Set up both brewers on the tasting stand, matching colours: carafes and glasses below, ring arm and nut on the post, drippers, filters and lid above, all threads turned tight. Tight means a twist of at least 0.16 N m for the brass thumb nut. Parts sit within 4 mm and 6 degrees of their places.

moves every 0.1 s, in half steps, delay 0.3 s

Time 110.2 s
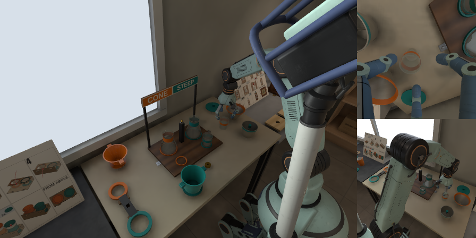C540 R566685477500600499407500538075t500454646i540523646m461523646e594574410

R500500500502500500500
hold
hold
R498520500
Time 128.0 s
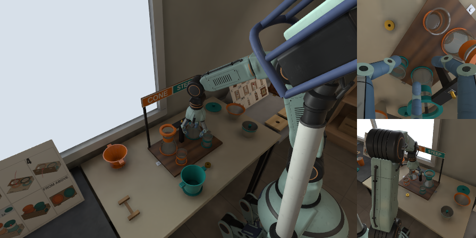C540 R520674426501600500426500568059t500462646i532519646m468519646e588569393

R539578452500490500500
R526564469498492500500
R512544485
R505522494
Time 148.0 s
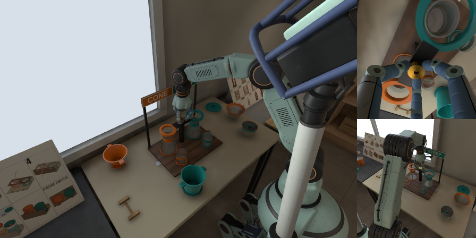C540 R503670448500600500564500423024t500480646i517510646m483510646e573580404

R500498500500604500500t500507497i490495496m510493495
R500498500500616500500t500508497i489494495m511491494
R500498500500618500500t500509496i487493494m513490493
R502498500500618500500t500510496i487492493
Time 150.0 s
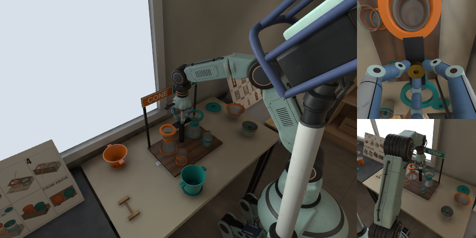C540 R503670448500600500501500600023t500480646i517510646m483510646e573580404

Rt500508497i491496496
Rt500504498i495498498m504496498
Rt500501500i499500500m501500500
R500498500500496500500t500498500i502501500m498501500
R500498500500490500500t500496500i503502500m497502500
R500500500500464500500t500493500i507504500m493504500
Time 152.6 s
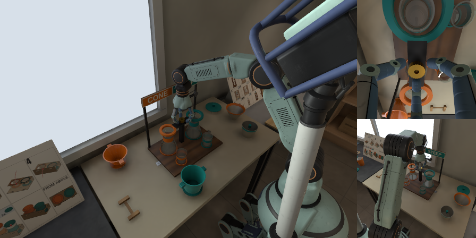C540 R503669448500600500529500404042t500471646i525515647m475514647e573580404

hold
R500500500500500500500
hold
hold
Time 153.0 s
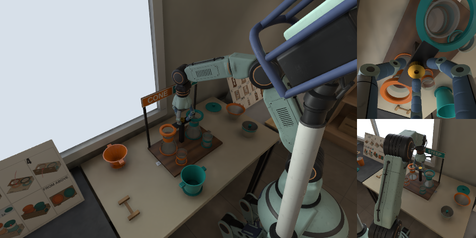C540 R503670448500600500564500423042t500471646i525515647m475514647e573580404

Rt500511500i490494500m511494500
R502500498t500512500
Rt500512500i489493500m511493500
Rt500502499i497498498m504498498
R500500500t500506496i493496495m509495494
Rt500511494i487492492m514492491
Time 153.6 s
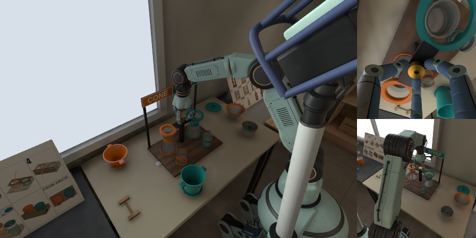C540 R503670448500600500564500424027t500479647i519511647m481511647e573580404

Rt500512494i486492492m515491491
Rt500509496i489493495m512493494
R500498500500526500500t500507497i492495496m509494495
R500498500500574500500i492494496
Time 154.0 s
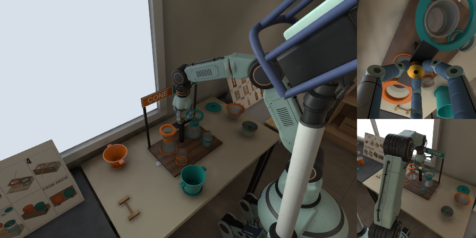C540 R503670448500600500564500423024t500480646i517510646m483510646e573580404

R500498500500606500500
R500498500500616500500t500508497i490494496m510492495
R500498500500616500500t500510496i489494494m511491494
R502498500500618500500t500511495i487493493m512490493
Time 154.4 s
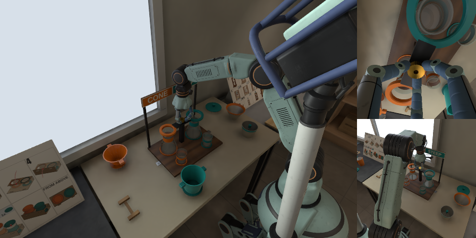C540 R503670448500600500543500410024t500480646i517510646m483511646e573580404

R502498500500618500500i487492493m513490493
R502498502500616500500
R502498502500616500500
R502498500500618500500
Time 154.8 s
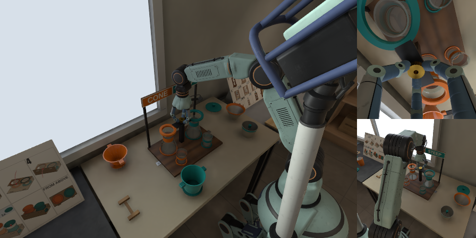C540 R503670448500600500458500409023t500480646i516510646m483510646e573580404

R502498500500618500500
R502498500500616500500
R502498500500618500500
R502498500500618500500
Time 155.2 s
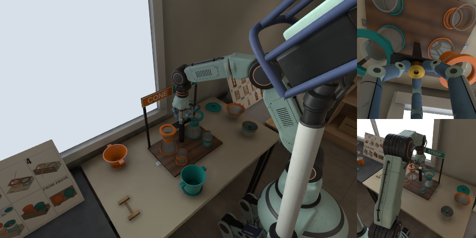C540 R503670448500600500403500474023t500480646i516510646m483511646e573580404

R502496500500618500500m513489492
R502496500500618500500
R502498498500616502500
R502498498500616502500
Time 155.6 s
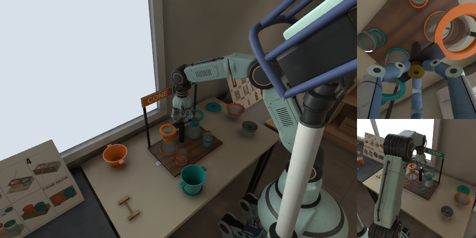C540 R503670448500600500418500558023t500480646i517510646m483510646e573580404

R502496498500590500500
R502496498500544500500
Rt500511495m512488493
hold
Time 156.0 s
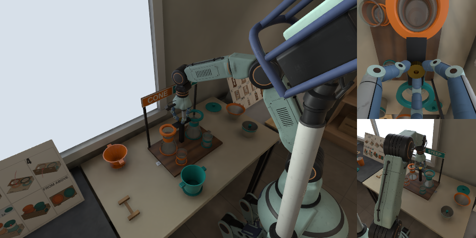C540 R503670448500600500493500600023t500480646i517510646m483510646e573580404

hold
Rt500506498i493496497m506494497
Rt500501500i499500500m500500499
R500498498500492500500t500498500i502501500m498501500
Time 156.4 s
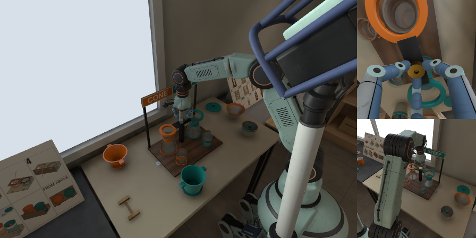C540 R503670448500600500512500599023t500480646i517510646m483510646e573580404

R500498498500480500500t500496500i503502500m496502500
R500498500500442498500t500492500i507503500m493504500
R500500500500404498500i508504499m493503500
R500502500500390500500i505503500m495502500
R502500500500386500500i502501500
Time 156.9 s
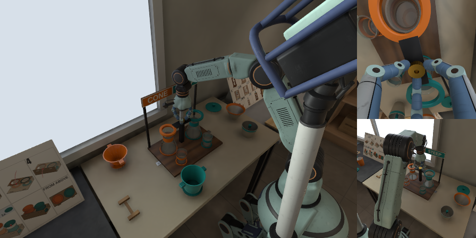C540 R503670448500600500506500600028t500478646i519512647m481512647e573580404

R500500500500386500500
R500500500500384500500
R500500500500386498500
R500500500500384498500
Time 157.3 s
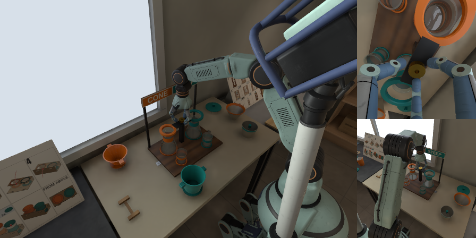C540 R503670448500600500434500575042t500471647i526515647m475514647e573580404

R500500500500386500500
R500500500500384500500
R500500500500384500500
R500500500500386498500
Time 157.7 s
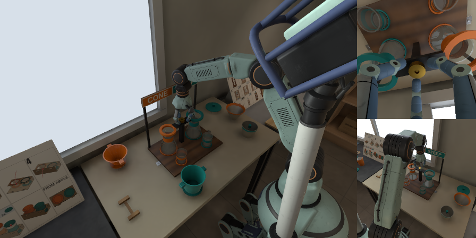C540 R503670448500600500400500498042t500471646i525515647m475514647e573580404

R500500500500384498500
R500500500500386500500
R500500500500384500500
R500500500500384500500
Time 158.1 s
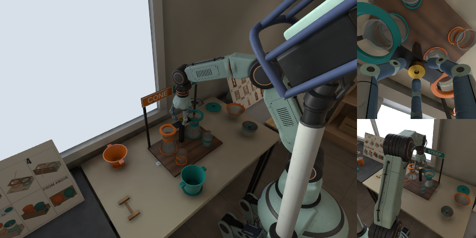C540 R503670448500600500437500422042t500471646i525515647m475514647e573580404

R500500500500386500500
R500500500500394500500
R500500500500432500500
hold
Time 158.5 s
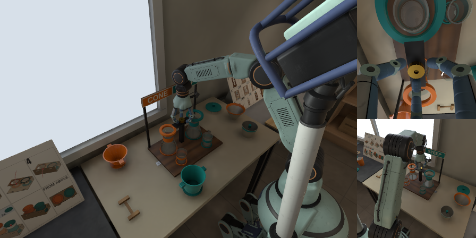C540 R503670448500600500519500402042t500471646i525515647m475514647e573580404

hold
hold
Rt500512500i490494500m511494500
hold
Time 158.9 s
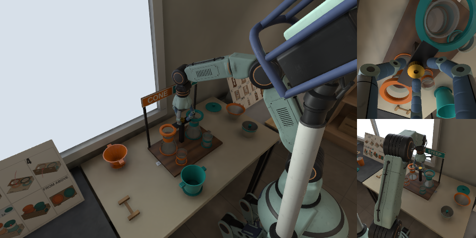C540 R503670448500600500565500424042t500471646i525515647m475514647e573580404

Rt500512500i489494500m511494500
Rt500502499i497498498m503498498
R500500500t500508495i490494494m511493493
Rt500515491i482489488m519488487
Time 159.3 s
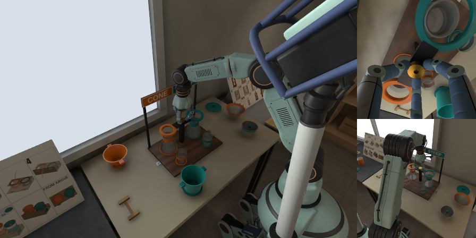C540 R503670448500600500564500423026t500480647i518510647m482511648e573580404

R500500500500524500500t500513493i485491491m516490490
R500498500500570500500t500512494i486492492m515491491
R500496500500602500500m514490492
R500498500500614500500t500513494i485492492m515489491
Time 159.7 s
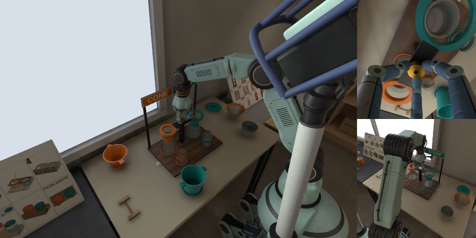C540 R503670448500600500562500422023t500481646i517510646m483510646e573580404

R500498500500614500500t500515493i483490490m517487489
R500496500500612500500t500516492i480489488m519486488
R500496500500614500500t500517491i479488487m520485486
R500496500500614500500
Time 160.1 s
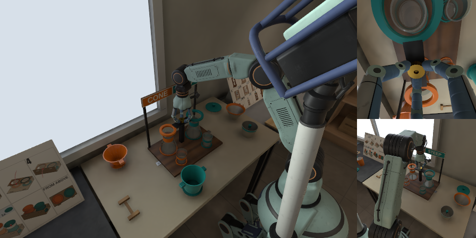C540 R503670448500600500493500400023t500481646i517509646m484511646e573580404

R502496500500614500500i480488487
R502496500500612500500
R502496500500614500500
R502496500500614500500
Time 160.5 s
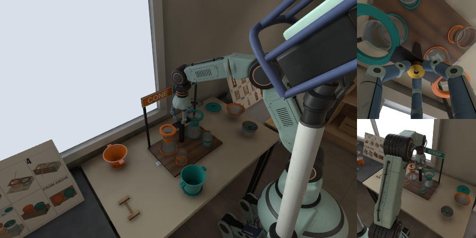C540 R503670448500600500420500440022t500481646i517509646m484510646e573580404

R502496500500602500500
R502496500500582500500
R502496500500568500500
R502496500500562500500m518484487
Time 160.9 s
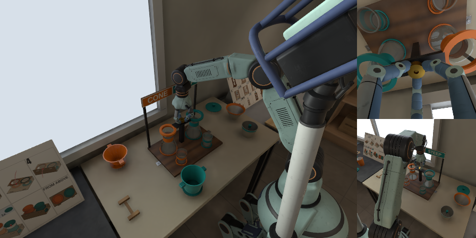C540 R503670448500600500402500519022t500481646i517509646m484510646e573580404

R502496498500562500500
R500496498500562500500i478491487m516482487
R500496498502562500500i477492487m515480487
R500496498502564500500
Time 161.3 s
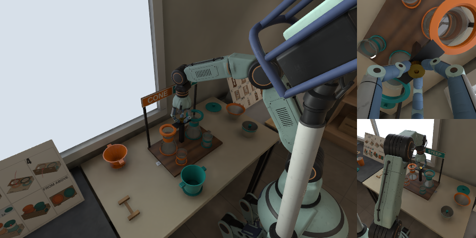C540 R503670448500600500424501565023t500481646i518507646m486512645e573580404

R500496498500554502500i475494487m514479488
R498496498500538502500
R496496500500526500500i473496486m515485489
R500500500500494500500
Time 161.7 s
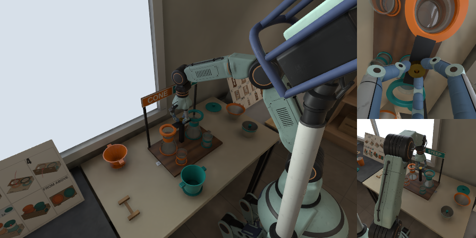C540 R504670448501600500461500592022t500481646i520506646m485509645e573580404

Ri472498486
hold
hold
hold
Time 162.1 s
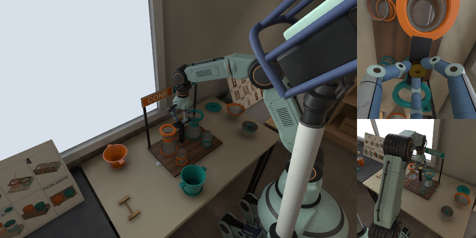C540 R504670448500600500467500594022t500481645i520506646m484508645e573580404

R500500502500512500500t501518490i470496484m519483486
R500500502500524500500t501520489i468495482m520482485
R500500502500528500500t501520489m521482484
R502500502500526500500t501520489i467497481m520481484
R502500502500520500500
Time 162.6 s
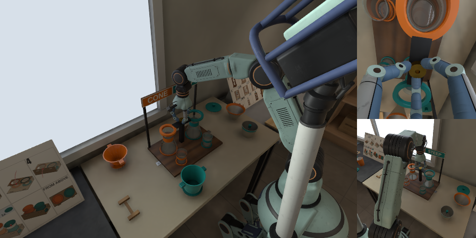C540 R504670448500600500472500596022t500481645i520506645m484509645e573580404

R502500502500514502500t501519490i466499482m520478484
R502500502500510502500
R502500502500510500500t501519490i466501482m520476483
R500500500500498500500
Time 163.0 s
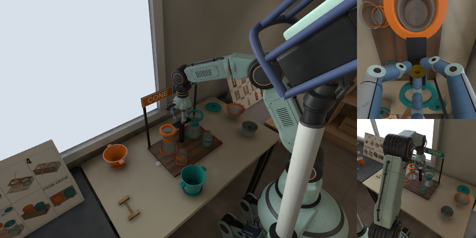C540 R503670448500600500488500599021t500483645i519504645m485511645e573580404

Rt501518490i466502482m519476483
hold
Rt501518490i465503482m519475483
hold
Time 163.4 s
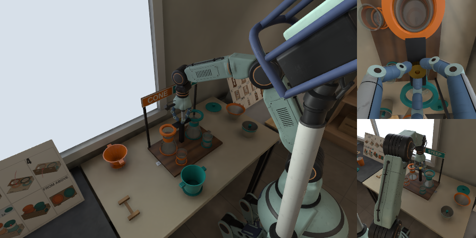C540 R503670448500600500489500599021t500483645i519504645m484511645e573580404

R502500502t501509496i481498492m512488493
Rt500499500i500499500m501500500
Rt500498500i502501500m499501500
Rt500496500i503503500m496502500
Rt500490500i508508500m490504500
Rt500474501i520517500m478510501
R500492498t500466501i528522500m471515501
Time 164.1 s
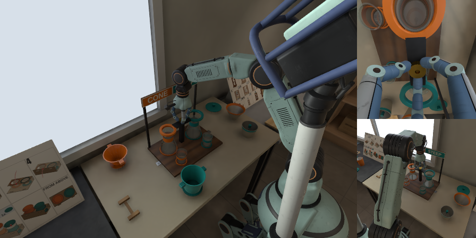C540 R503670448500600500489500599025t500481645i521504646m484512646e573580404

R501474492t500464501i531522501m466518501
R503464476500506500500t500473500i526517500m472516500
R507464451500512500500t500483500m482510499
R511474421500518500500t500490500
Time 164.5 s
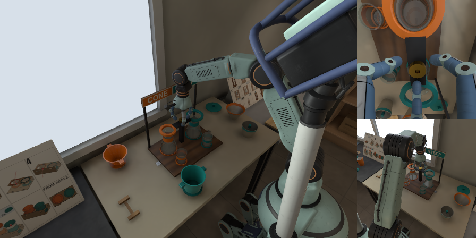C540 R504669448500600500489500599068t500457646i538519646m465521647e573580404

R515488399500524500500i502502500
R516502389498526500500
R517510385498526500500
R517514385498526498500
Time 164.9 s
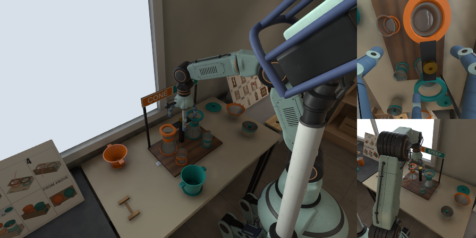C540 R505662437499600500498500600127t500429647i563535647m438536647e578575398

R516516387498528500500
R516520387498528500500
R516526387498526500500
R516532391498524500500
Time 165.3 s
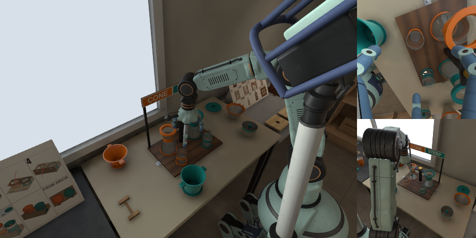C540 R509664413500600500517500599130t500426647i563536647m437537647e586569389

R513540401498524500500
R510544425498518500500
R507542452498512500500
R503530476
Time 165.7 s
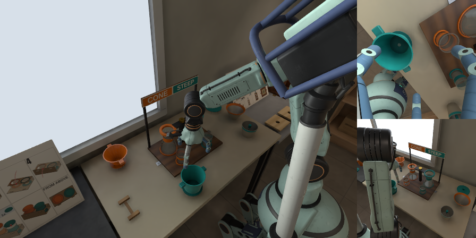C540 R513670388500600500536500593130t500426647i563536647m437537647e590567384

R501514492
hold
hold
R500520500500502500500
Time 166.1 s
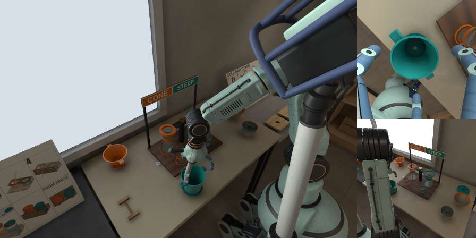C540 R515678377500600500545500589130t500426647i563536647m437537647e587568383

R498542500
R498544500
R500534500
R500522500
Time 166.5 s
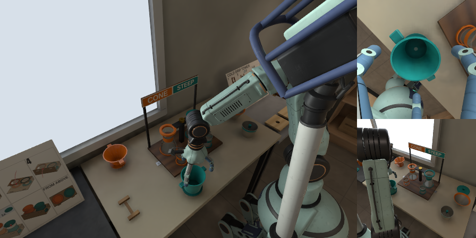C540 R515680377500600500546500589130t500426647i563536647m437537647e586568383

R500512500
R500506500
hold
hold
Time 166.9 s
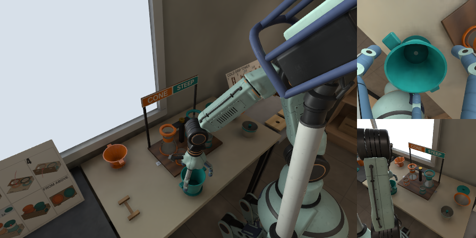C540 R514688376500600500546500589130t500426647i563536647m437537647e581570383

hold
Rt500513500i490494500m510494500
hold
Ri490495500m510494500
Rt500505500i490495500m510494500
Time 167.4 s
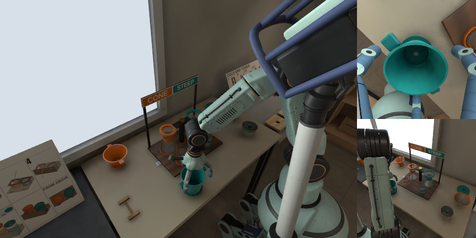C540 R514688376500600500546500589129t500427647i563536647m437536647e580570383

Rt500503500i490494500m510494500
Rt500504500i496498500m504497500
Rt500496500i498499500
Rt500502501i491495500m509494500
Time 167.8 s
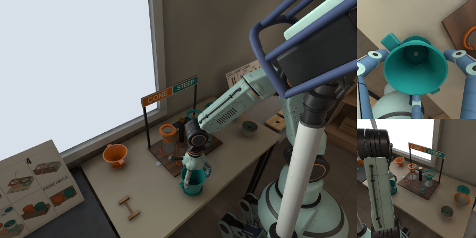C540 R514688376500600500546500589101t500440647i550529647m450529647e580570383

Rt500509501i484490499m517490499
Rt500513500i483490498m518490498
R500490502
R501472506500498500500
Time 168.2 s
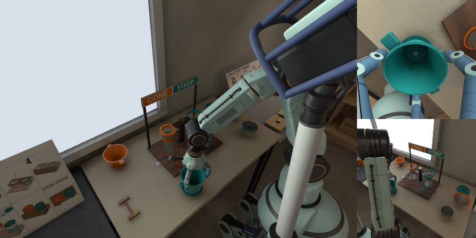C540 R514688376500600500546500589099t500438647i548527647m451527647e580570383

R504450523500488500500
R505432545500478500500i483490498
R505428563500468500500
R508434573500460500500
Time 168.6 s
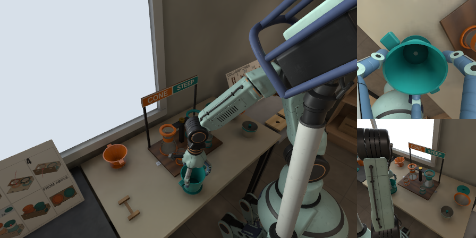C540 R515684377500600500545500590097t500440647i548527647m452527647e582569383

R509440581500456500500
R509444585500456500500
R509448585502456498500
R507450583502454498500
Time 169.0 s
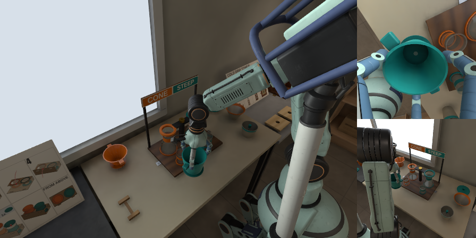C540 R516670392499600499520501598097t500440647i548527647m452527647e591566385

R507452585502454500500
R509452587502454500500
R507454585502454500500
R507456585502454500500i484489498m516490498
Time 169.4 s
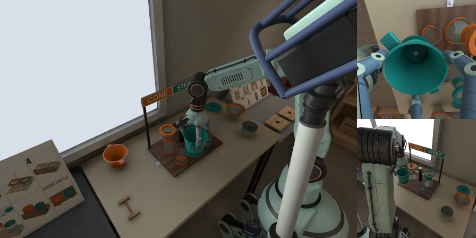C540 R518658410500600499486501599097t500440647i548527647m452527647e595566386

R507456587502452498500
R507460587500452498500
R506466589500454500500
R506472591502454500500
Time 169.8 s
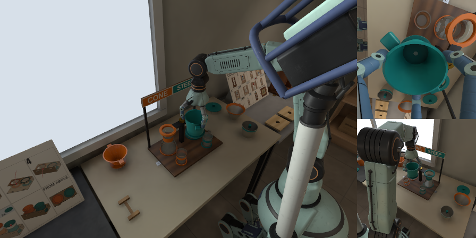C540 R519648429499600500453500588097t500440647i548527647m453527647e594566389

R506482591502454500500
R507496585502456500500
R504508573502464500500
R503518549502476498500
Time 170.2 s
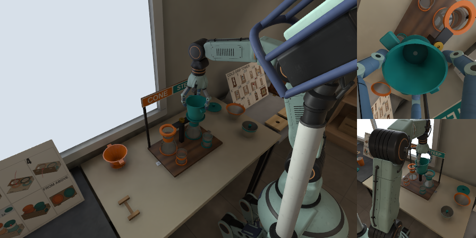C540 R520641449500600499425500567097t500439647i548527647m453526647e589570395

R501518524502486498500
R501508508
hold
hold
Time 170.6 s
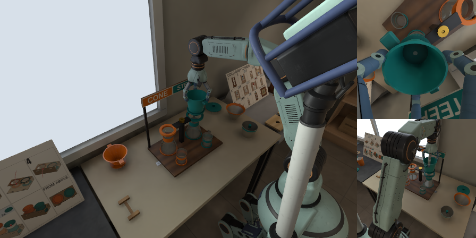C540 R521644463500600500412501547097t500439647i548527647m453526647e584574403

hold
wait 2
R500500498
hold
Ri484488498
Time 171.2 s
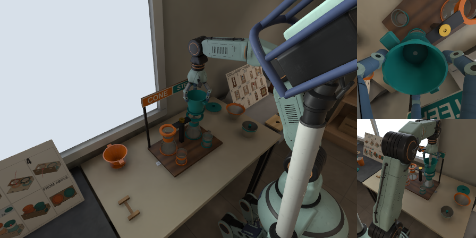C540 R521644463500600500411500546097t500439647i548527647m453526647e584575404

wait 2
R496518500500500502500
R492536501
R494536501i484489498m515490498
R498526500
R502516500
